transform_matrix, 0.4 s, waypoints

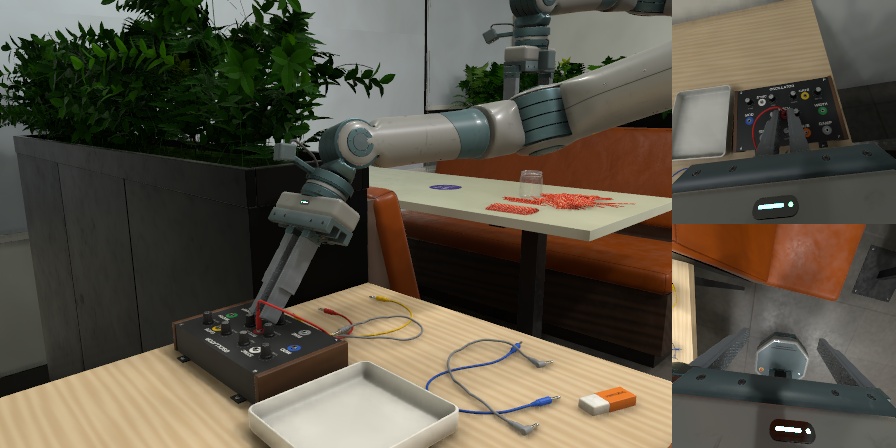R 600 64 261, 0 0 -100, 0 -100 0, 128. L 625 734 66, 2 61 -79, 100 -7 -3, 14. Camera 63 1164 337, 69 -69 -22, -71 -70 -2
right matrix: 1.000 0.000 -0.002 0.600 0.000 -1.000 -0.003 0.064 -0.002 0.003 -1.000 0.261; gripper: 0.128
left matrix: 0.075 0.997 0.025 0.625 0.787 -0.074 0.612 0.734 0.612 -0.027 -0.790 0.066; gripper: 0.014

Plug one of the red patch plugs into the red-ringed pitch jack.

right matrix: 1.000 0.000 0.000 0.599 0.000 -1.000 -0.001 0.063 0.000 0.001 -1.000 0.262
left matrix: 0.075 0.997 0.024 0.625 0.784 -0.074 0.617 0.732 0.616 -0.027 -0.787 0.072
